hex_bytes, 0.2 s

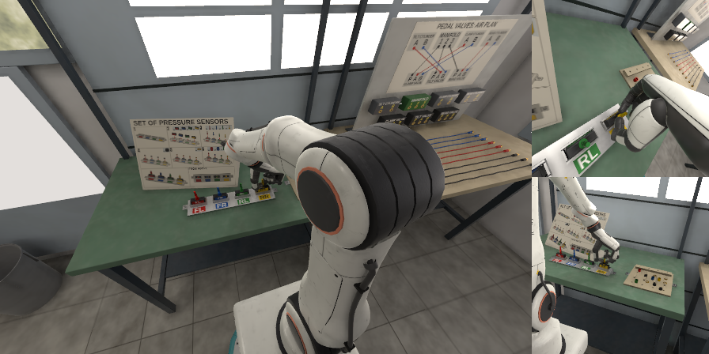R -10 588 548, -8 99 -7, 71 11 69, 0, tips 24 50 154, 26 81 157, 9 63 96, -14 58 85, -31 57 77. Base. Camera 1492, 0 70 72, 100 0 0

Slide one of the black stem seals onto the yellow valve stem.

800800800800800800FC17FC7DA7FF80081B802800800800800800800800800800800800800
